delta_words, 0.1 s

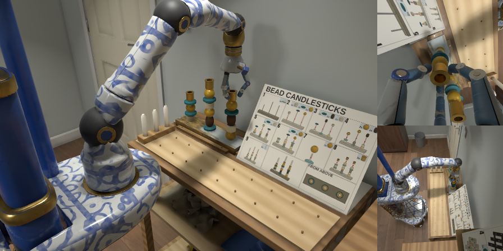R 147 456 1096, 0 100 0, -99 0 17, 39, tips 0 -28 146, 24 14 146, -23 14 146. Base. Camera 688, -2 47 88, 100 4 0

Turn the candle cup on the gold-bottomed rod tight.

R near 1 ccw 28 close 5t500504500i496498500m503498500
